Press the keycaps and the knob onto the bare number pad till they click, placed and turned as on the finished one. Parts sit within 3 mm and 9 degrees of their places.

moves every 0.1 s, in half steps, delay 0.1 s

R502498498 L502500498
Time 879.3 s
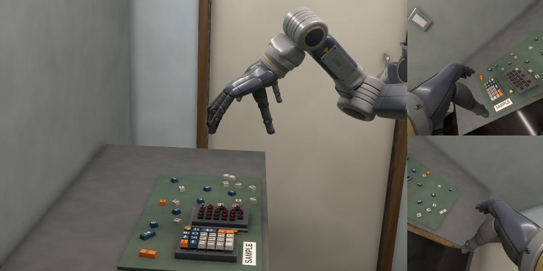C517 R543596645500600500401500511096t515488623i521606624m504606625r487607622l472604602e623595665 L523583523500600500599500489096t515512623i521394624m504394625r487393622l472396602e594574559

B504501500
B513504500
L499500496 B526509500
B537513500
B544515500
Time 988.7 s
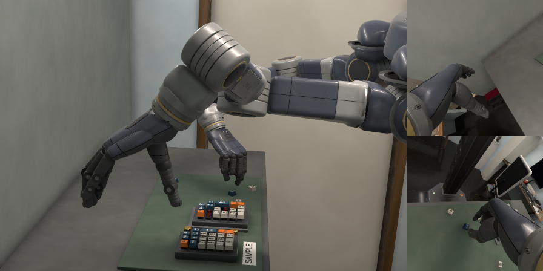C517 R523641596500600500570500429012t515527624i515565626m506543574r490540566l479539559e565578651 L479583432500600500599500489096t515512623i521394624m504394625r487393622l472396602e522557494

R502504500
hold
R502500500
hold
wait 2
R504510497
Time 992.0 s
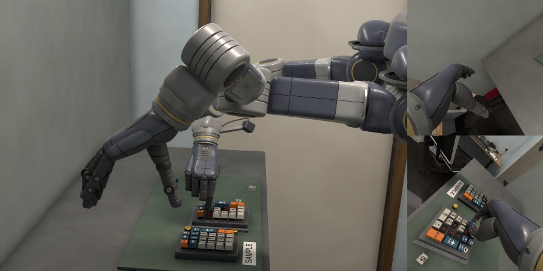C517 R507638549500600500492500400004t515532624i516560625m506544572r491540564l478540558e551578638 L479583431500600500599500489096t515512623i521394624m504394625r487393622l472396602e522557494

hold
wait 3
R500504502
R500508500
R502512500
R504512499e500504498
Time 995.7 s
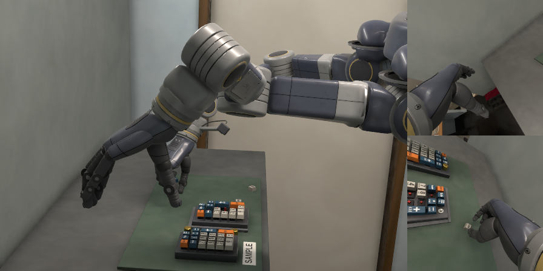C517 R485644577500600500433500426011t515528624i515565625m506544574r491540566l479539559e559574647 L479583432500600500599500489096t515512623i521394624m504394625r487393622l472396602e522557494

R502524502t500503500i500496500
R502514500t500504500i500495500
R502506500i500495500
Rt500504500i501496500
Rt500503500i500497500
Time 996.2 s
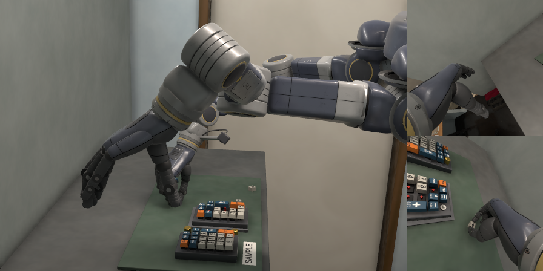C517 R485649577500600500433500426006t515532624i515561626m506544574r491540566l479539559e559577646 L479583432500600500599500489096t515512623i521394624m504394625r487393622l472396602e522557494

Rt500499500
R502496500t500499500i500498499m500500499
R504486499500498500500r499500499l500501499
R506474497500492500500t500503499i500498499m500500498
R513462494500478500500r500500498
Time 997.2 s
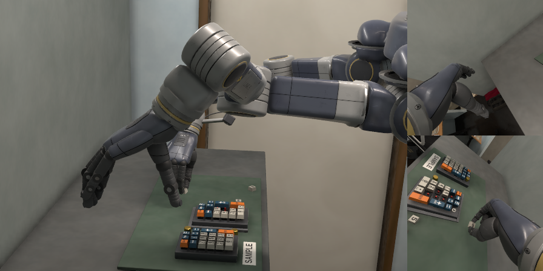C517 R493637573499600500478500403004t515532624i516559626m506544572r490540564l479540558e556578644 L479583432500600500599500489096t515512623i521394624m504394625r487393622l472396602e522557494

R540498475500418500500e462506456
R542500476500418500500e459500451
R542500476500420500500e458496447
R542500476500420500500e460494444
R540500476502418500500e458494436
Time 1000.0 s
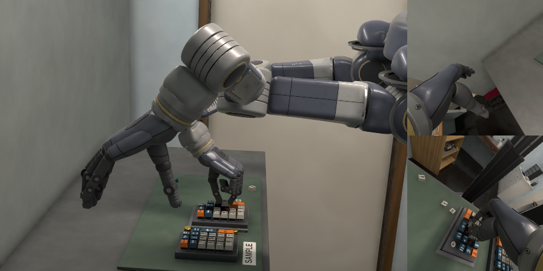C517 R517639558500600500599500490004t515532624i516559626m506544572r490540564l479540558e537576614 L479583431500600500599500489096t515512623i521394624m504394625r487393622l472396602e522557494

R502510502
R502510502500500500500
R502506502i500499500
Rt500501500
R502498500t500499500i500501500
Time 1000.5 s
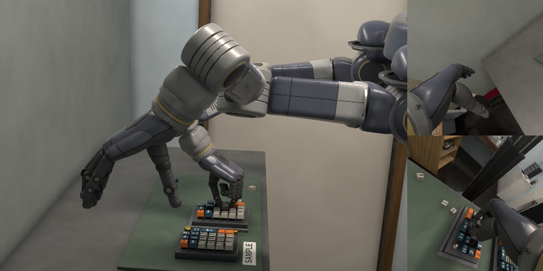C517 R517641558500600500599500489005t515532624i516560626m506544572r490540564l479540558e538577614 L479583431500600500599500489096t515512623i521394624m504394625r487393622l472396602e522557494

R502494500t500497500i500502500
R502490502t500496500i500503500
R505486505t500495500i499505500
R506482511t500498500i499505500m500500501r500500501l500500501
R513484528500498500500m500500502r500500502
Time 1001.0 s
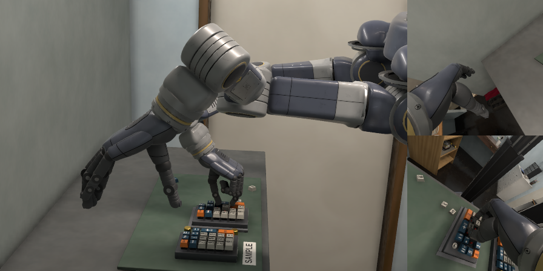C517 R518639559500600500599500488012t515527625i515564626m506544572r490540564l479540558e538576615 L479583431500600500599500489096t515512623i521394624m504394625r487393622l472396602e522557494

R521488549500496500500e516490544
R529494572500494500500e525490561
R533500583500492500500l500499500e532496565
R532508576500492500500e528480556
R527514558e519478537
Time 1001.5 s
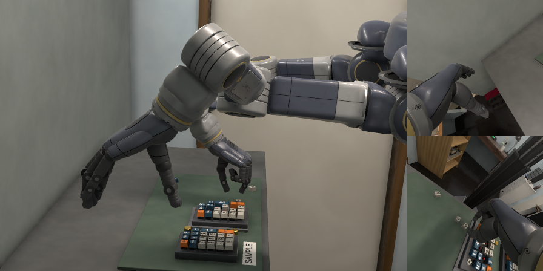C517 R525638576499600500600501494012t515528624i515566626m506544574r490540566l478539559e545573631 L479583432500600500599500489096t515512623i521394624m504394625r487393622l472396602e522557494

R516516534
R507516515500498498500
R503514506
R502510502
R502504500
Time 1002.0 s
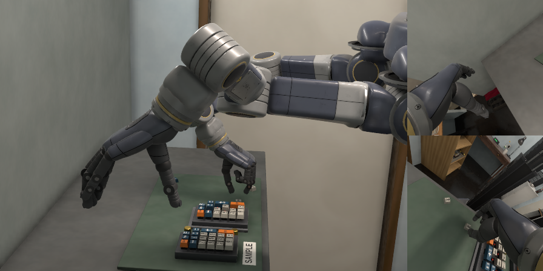C517 R526642581500600500600500496012t515528624i515566626m506544574r490540566l478539559e547573634 L479583431500600500599500489096t515512623i521394624m504394625r487393622l472396602e522557494

hold
hold
R502510500
R502522500
R502526500500500502500
R502524500t500505500i501494500
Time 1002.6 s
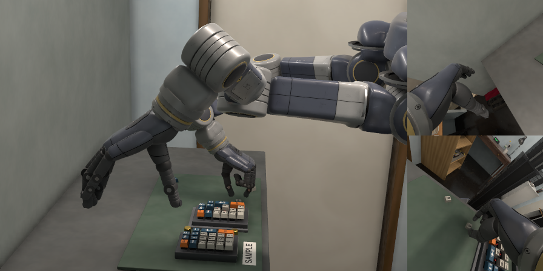C517 R526645581500600500600500496012t515528624i515566626m506544574r490540566l478539559e547576633 L479583431500600500599500489096t515512623i521394624m504394625r487393622l472396602e522557494

R502514500i501493500
R502506500t500505500
R502502502t500501500i500497499
Rt500502499i500497499m500500499r500500499
Rl501501499
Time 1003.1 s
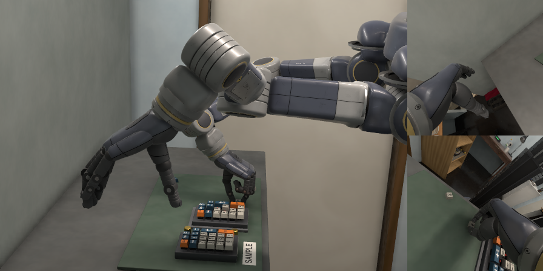C517 R526648581500600500600500496005t515532625i516559626m506544574r490540566l478539559e547577633 L479583431500600500599500489096t515512623i521394624m504394625r487393622l472396602e522557494

R502496500m500500498
R502488500500502500500t500502500r500500499e498492498
R502476498500508500500e498484502
R500464490500524500500e504486509
R498458480500540500500e509490515
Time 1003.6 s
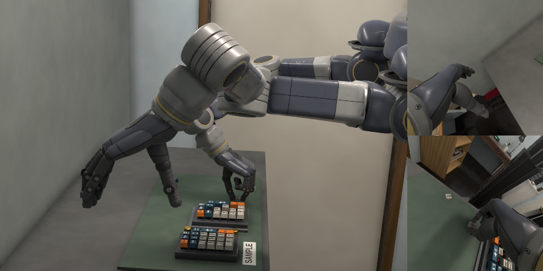C517 R526645580500600500600500491004t515532625i516559626m506544572r490540564l479540558e547574634 L479583431500600500599500489096t515512623i521394624m504394625r487393622l472396602e522557494

R496462468498558500500e514494520
R495472462498572500500e521502527
R493484461500580500500e525512528
R493494461500582500500e530512531
R495500460498580500500e530510529
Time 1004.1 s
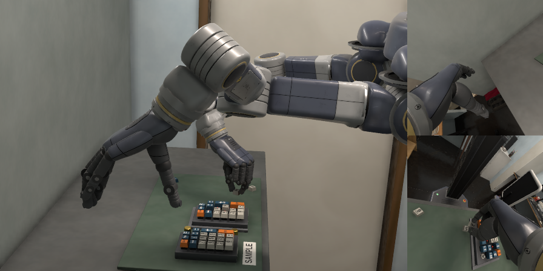C517 R524638571500600501575501434004t515532625i516559626m506544572r490540564l479540558e553575642 L479583431500600500599500489096t515512623i521394624m504394625r487393622l472396602e522557494

R495500460498580500500e532506531
R495500460500580502500e529502527
R495500462500578502500e525492524
R496500466498566500500e515482518
R497500474498550500500
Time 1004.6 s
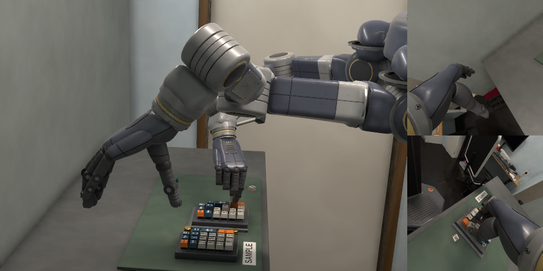C517 R522638560500600501512501401004t515532625i516559626m506544572r490540564l479540558e560573648 L479583432500600500599500489096t515512623i521394624m504394625r487393622l472396602e522557494

R500500486500530502500
R501500494500514500500
hold
hold
hold
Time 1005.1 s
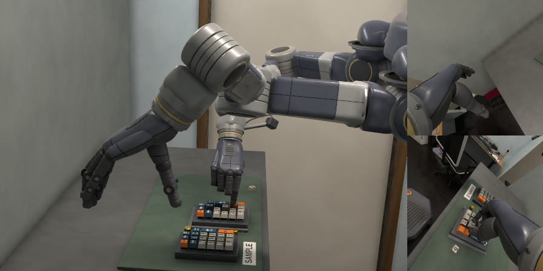C517 R522638557500600500492500400004t515532625i516559626m506544572r490540564l479540558e560571648 L479583431500600500599500489096t515512623i521394624m504394625r487393622l472396602e522557494

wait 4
R502502500500502502500
R502504498
R502506498
R502506500
R502506500
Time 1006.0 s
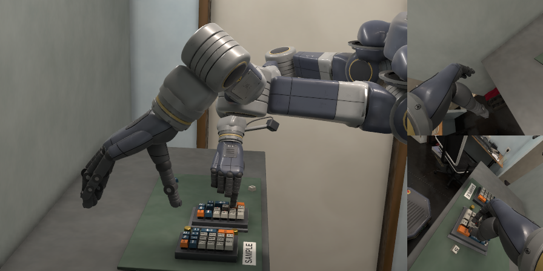C517 R522639557500600500491500400004t515532625i516559626m506544572r490540564l479540558e560571648 L479583431500600500599500489096t515512623i521394624m504394625r487393622l472396602e522557494

Ri500499500
Rt500501500
Rt500499500i500501500
R502496502t500498500i500503500
R502494502t500496500i499504500
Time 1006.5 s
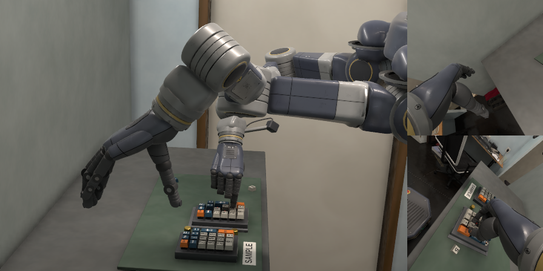C517 R522639557500600500491500400006t515531625i516559626m506544572r490540564l479540558e560572648 L479583431500600500599500489096t515512623i521394624m504394625r487393622l472396602e522557494

R504490511500496500500t500495500i499505500
R510490525500488500500t500497500i499505500m500500501r500500501l500500501
R519490547500476500500m500500502
R524492569500466500500t501501500e539510527
R527496585500458500500r500500501l500499501e541506527
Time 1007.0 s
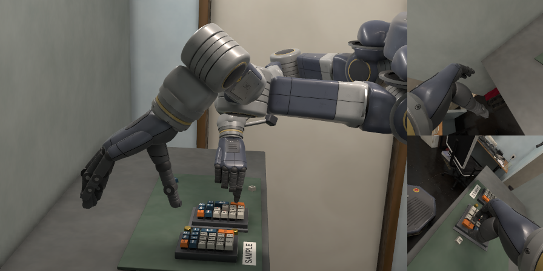C517 R525637567499600500508500400013t515527625i515565626m506544574r490540565l479540559e566573653 L479583431500600500599500489096t515512623i521394624m504394625r487393622l472396602e522557494

R530500590500454500500t500501500e538508522
R531500592500452498500e534504518
R531500592502454498500e527496515
R530500590502454500500e525494514
R530502588502454500500e520492511
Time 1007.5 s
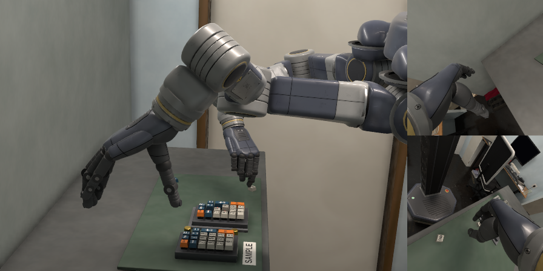C517 R533637592499600499549500413012t515528625i515565626m506544574r490540566l479539560e577574659 L479583432500600500599500489096t515512623i521394624m504394625r487393622l472396602e522557494

R526508575502462500500e511490506
R520514557502470500500
R513516536502482500500
R507518515502492500500
R503514504
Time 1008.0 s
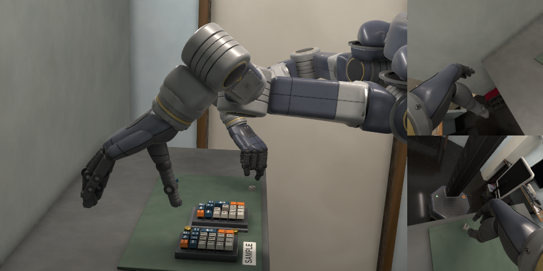C517 R537641605499600500568500427012t515528625i515565626m506544574r490540566l479539560e580573660 L479583432500600500599500489096t515512623i521394624m504394625r487393622l472396602e522557494

R502510500
hold
hold
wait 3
R502500498
hold
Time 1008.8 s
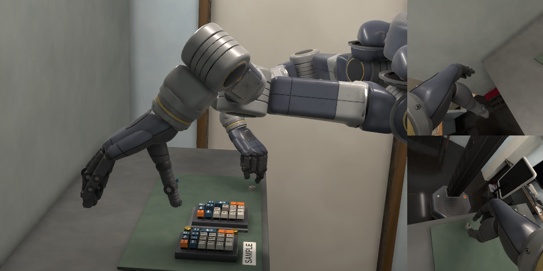C517 R537642605499600500568501427012t515528625i515565626m506544574r490540566l479539560e580574660 L479583432500600500599500489096t515512623i521394624m504394625r487393622l472396602e522557494

hold
hold
R502510498
R502520498500502498500
R502524498
R502522500500500500500t500505500i500495500
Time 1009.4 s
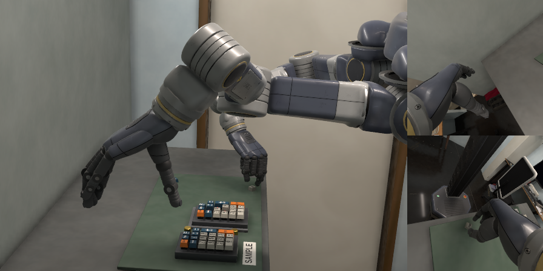C517 R537645604500600500567500426012t515528625i515565626m506544574r490540566l479539560e579577659 L479583432500600500599500489096t515512623i521394624m504394625r487393622l472396602e522557494

R502516500t500506500i501494500
R502508500t500506500i501494500
Rt500503499i500497499
Rt500502499i500498499m500500499r500500499l500500499
R502498500
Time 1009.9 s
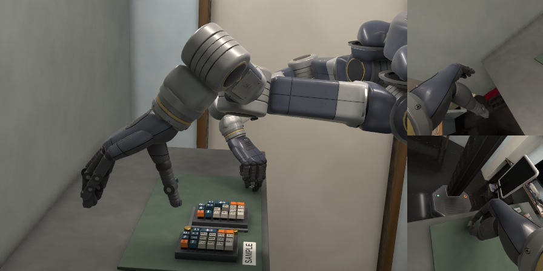C517 R537648604500600500568500426004t515533625i516560626m506544574r490540566l479539560e579578659 L479583432500600500599500489096t515512623i521394624m504394625r487393622l472396602e522557494

R502496500m500500498r500500498l500501498
R502486498500502500500e496488501
R501476494500508500500
R495466485500522500500
R487458474500538500500
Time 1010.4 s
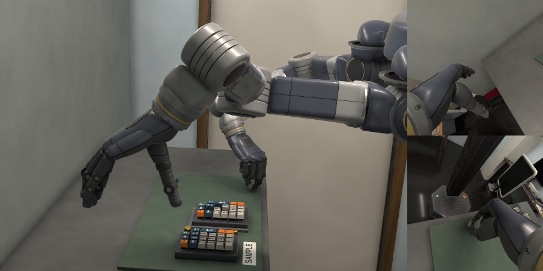C517 R537645603500600500564500423004t515533624i516560625m507544572r491540564l479540558e580576660 L479583432500600500599500489096t515512623i521394624m504394625r487393622l472396602e522557494

R481462463500556502500e518486509
R477472453500568502500e522488510
R475484450500574500500e522498508
R473494450498578500500e519498507
R474498448498578500500e513490506
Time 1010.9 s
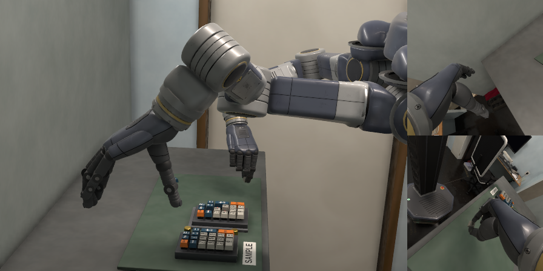C517 R530638592500600501511501401004t515533624i516560625m507544572r491540564l479540558e585573662 L479583432500600500599500489096t515512623i521394624m504394625r487393622l472396602e522557494

R475498450500576502500e498476502
R478500455500566502500e479450498
R481500461500558502500e464436490
R483500464500554502500e459440485
R487500464498550500500e467486488
